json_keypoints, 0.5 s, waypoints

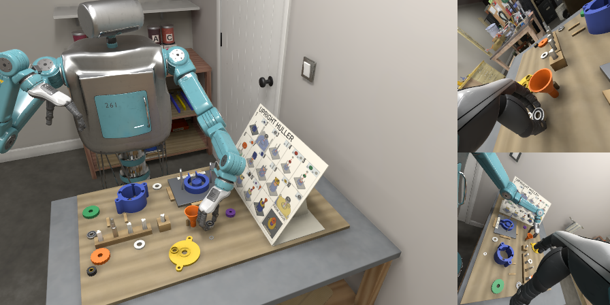R 370 -179 359, 0 0 -100, 50 87 0, 96, tips 15 -12 123, 21 106 124, 4 106 125. L 619 218 44, 0 0 -100, -55 83 1, 25, tips 15 -25 125, 23 -65 125, 7 -65 126. Base. Camera 1422 11 881, -79 27 -55, 31 95 1
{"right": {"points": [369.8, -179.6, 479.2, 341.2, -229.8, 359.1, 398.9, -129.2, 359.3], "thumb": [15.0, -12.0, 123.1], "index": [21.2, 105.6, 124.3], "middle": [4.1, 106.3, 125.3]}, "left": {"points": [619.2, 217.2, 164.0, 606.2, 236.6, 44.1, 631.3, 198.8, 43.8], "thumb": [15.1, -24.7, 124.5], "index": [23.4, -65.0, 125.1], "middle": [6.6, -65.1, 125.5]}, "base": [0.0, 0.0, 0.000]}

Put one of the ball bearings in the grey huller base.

{"right": {"points": [369.6, -179.6, 479.3, 341.0, -229.8, 359.1, 398.8, -129.2, 359.4]}, "left": {"points": [589.1, 218.6, 260.3, 579.7, 231.1, 140.3, 598.1, 206.6, 140.3], "thumb": [16.1, -33.7, 122.5], "index": [23.7, -62.9, 125.1], "middle": [6.5, -60.7, 124.2]}}
